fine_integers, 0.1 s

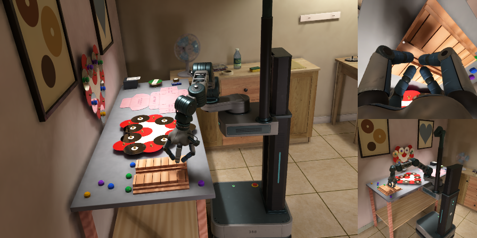R 380 512 80, 21 -3 -98, 98 -4 21, 25, tips 0 -23 154, 17 0 152, 0 20 152, -16 0 152. Base. Camera 240 1659 793, 9 -91 -41, -99 -6 -9
38003,51159,7990,21427,20464,1928,2453,0,-2324,15398,1652,0,15217,0,2029,15230,-1629,0,15220,0,0,0

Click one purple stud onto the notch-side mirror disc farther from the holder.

34099,54317,7856,19079,23375,1159,4217,0,-3092,15696,3056,0,15702,0,3045,15703,-3052,0,15696,2,2,4
